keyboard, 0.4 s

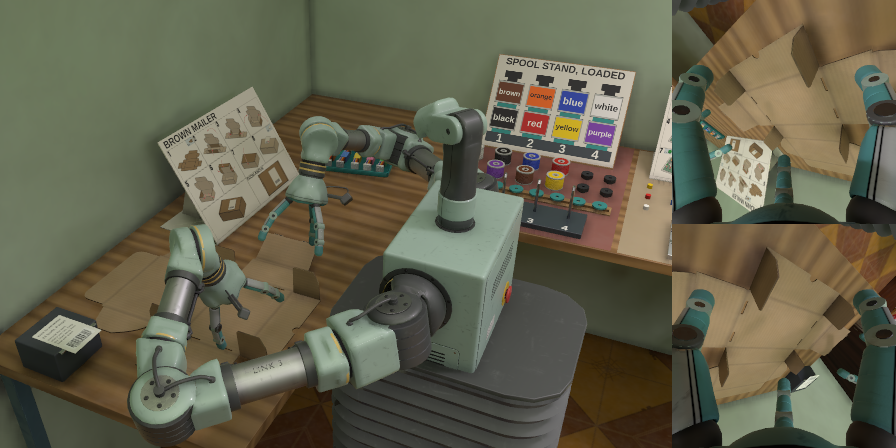R -96 872 1297, -21 87 -44, -37 -48 -79, 142, tips 0 -81 147, 70 40 147, -70 40 147. L -202 870 1069, 21 87 44, -37 48 -79, 142, tips 0 82 146, 71 -41 146, -71 -41 147. Base. Camera 1817, -1 54 84, 100 1 0

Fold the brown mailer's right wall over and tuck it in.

R> a4 f1 w11 q1 x19 thumb 0 14 -1 index -11 -6 -1 middle 10 -6 0 L> a3 f2 w11 k2 j1 x20 thumb 0 -13 0 index -12 7 0 middle 11 6 0
